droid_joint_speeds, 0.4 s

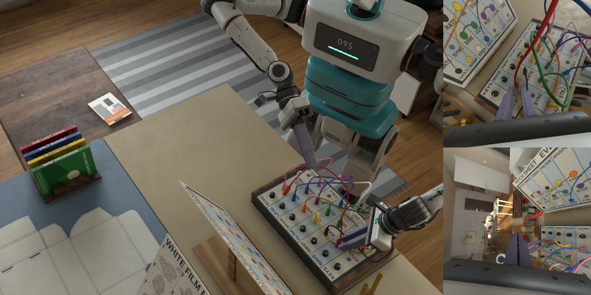R joints 114 22 -111 106 -128 22 -26, 530 131 344, 49 74 -46, -25 -38 -89, 2. L joints 72 62 -86 87 107 -57 -55, 518 276 83, 17 -48 -86, -94 -33 0, 19. Torso joints 382. Base. Camera 1320 452 1325, -53 -41 -75, -62 79 0

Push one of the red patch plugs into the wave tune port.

[0.00, 0.00, 0.00, 0.00, 0.00, 0.00, 0.00, 1.00, -0.01, 0.03, 0.01, -0.01, 0.02, -0.01, -0.05, 0.85, 0.000, 0.000, 0.000, 0.000]
